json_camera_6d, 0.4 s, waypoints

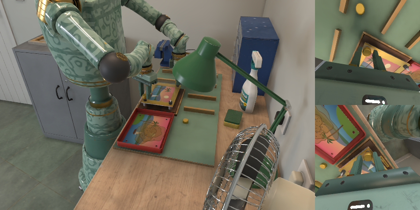R -57 -48 1094, 0 83 56, -76 -37 54, 32. L 103 -122 1205, 1 84 55, -1 55 -84, 32. Base. Camera 1534, -1 -83 -56
{"right": {"position": [-0.057, -0.048, 1.094], "rotation": [-0.653, 0.425, -0.626, -0.757, -0.369, 0.539], "gripper": 0.032}, "left": {"position": [0.103, -0.122, 1.205], "rotation": [1.000, -0.005, -0.013, -0.008, 0.547, -0.837], "gripper": 0.032}, "base": [0.000, 0.000, 0.000]}

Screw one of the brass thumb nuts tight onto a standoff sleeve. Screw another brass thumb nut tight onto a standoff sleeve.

{"right": {"position": [-0.057, -0.047, 1.094], "rotation": [-0.738, 0.378, -0.559, -0.675, -0.416, 0.609], "gripper": 0.013}, "left": {"position": [0.103, -0.123, 1.205], "rotation": [0.992, 0.061, -0.111, -0.126, 0.547, -0.827], "gripper": 0.013}, "base": [0.000, 0.000, 0.000]}
